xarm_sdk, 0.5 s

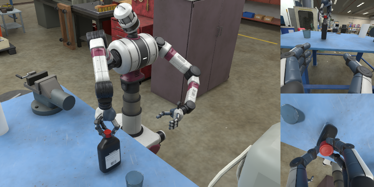R 499 -567 1133, 0 0 -100, -85 -52 0, 33, tips 0 -28 144, 23 6 146, 0 23 146, -23 8 147. L 484 -123 971, -3 -100 0, -100 3 0, 90, tips 0 54 145, 23 -53 147, 0 -53 147, -23 -53 147. Camera 1287 -1098 1902, -63 59 -51, 68 73 1
right.set_servo_cartesian([499.2, -567.2, 1133.5, -179.8, 0.0, -58.4])
right.set_gripper_position(223)
right.move_thumb(0.0, -28.1, 144.1)
right.move_index(23.0, 5.7, 146.1)
right.move_middle(0.0, 22.7, 146.2)
right.move_ring(-23.0, 8.4, 146.9)
left.set_servo_cartesian([483.6, -123.3, 970.9, 167.0, -89.8, -78.6])
left.set_gripper_position(605)
left.move_thumb(0.0, 54.4, 144.8)
left.move_index(23.0, -53.1, 147.0)
left.move_middle(0.0, -53.1, 147.0)
left.move_ring(-23.0, -53.1, 147.0)

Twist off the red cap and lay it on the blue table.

right.set_servo_cartesian([492.3, -480.8, 1155.1, -179.7, -0.2, -58.4])
right.set_gripper_position(122)
right.move_thumb(0.0, 3.9, 130.2)
right.move_index(23.0, -9.5, 138.1)
right.move_middle(0.0, 4.7, 140.2)
right.move_ring(-23.0, -11.8, 136.0)
left.set_servo_cartesian([483.0, -122.2, 971.6, 182.1, -89.9, -93.6])
left.set_gripper_position(609)
left.move_thumb(0.0, 54.9, 145.5)
left.move_index(23.0, -53.4, 147.0)
left.move_middle(0.0, -53.4, 147.0)
left.move_ring(-23.0, -53.4, 147.0)
